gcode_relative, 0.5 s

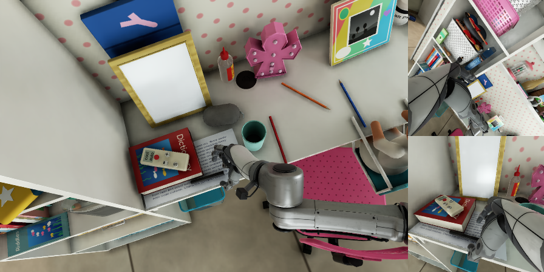R 642 -422 817, 42 41 -81, 70 -72 0, 37, tips 13 13 129, 16 86 128, 7 47 80, -11 43 72. L 587 11 1405, -17 -97 -18, -96 12 27, 104, tips 9 10 133, 25 -112 135, 7 -113 135, -11 -113 131. Camera 493 -305 1618, 27 -23 -94, -88 -46 -14

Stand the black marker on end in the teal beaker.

T1 G91 G1 X0.6 Y2.2 Z-10.0 A0.1 B0.1 C-0.9 S19.0
T1 M100 (thumb) 1.7 9.6 -2.9
T1 M100 (index) 0.7 -8.7 -1.4
T2 G91 G1 X-0.2 Y0.3 Z0.1
